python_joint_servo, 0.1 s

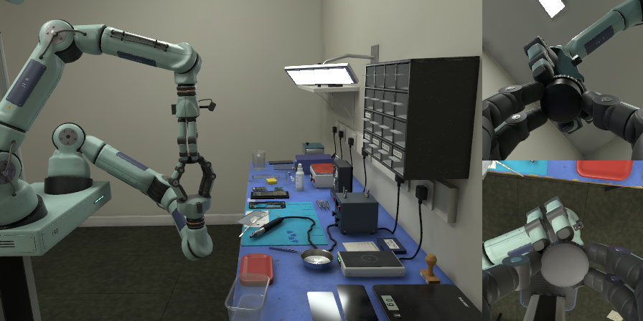R joints -61 46 -60 84 -6 87 65, 585 -51 348, 0 0 -100, 4 -100 0, 43, tips 0 -33 176, 15 33 178, -15 34 178. L joints 19 117 64 66 13 133 -146, 584 -54 316, 0 0 100, -83 -56 0, 35, tips 0 30 176, 15 -28 178, -15 -27 178. Torso joints 512. Camera 809 -1194 572, -6 97 -22, 100 5 -4
right.servo_j([-1.063, 0.803, -1.046, 1.469, -0.100, 1.518, 1.142])
right.gripper.move(0.043)
right.move_thumb(0.000, -0.033, 0.176)
right.move_index(0.015, 0.033, 0.178)
right.move_middle(-0.015, 0.034, 0.178)
left.servo_j([0.329, 2.040, 1.117, 1.159, 0.222, 2.316, -2.551])
left.gripper.move(0.035)
left.move_thumb(0.000, 0.030, 0.176)
left.move_index(0.015, -0.028, 0.178)
left.move_middle(-0.015, -0.027, 0.178)
torso.move(0.512)

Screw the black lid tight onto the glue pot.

right.servo_j([-1.064, 0.803, -1.047, 1.469, -0.100, 1.518, 1.145])
right.gripper.move(0.029)
right.move_thumb(0.000, -0.010, 0.169)
right.move_index(0.015, 0.013, 0.172)
right.move_middle(-0.015, 0.013, 0.172)
left.servo_j([0.330, 2.039, 1.115, 1.159, 0.222, 2.316, -2.549])
left.gripper.move(0.020)
left.move_thumb(0.000, 0.018, 0.173)
left.move_index(0.015, -0.018, 0.176)
left.move_middle(-0.015, -0.018, 0.176)
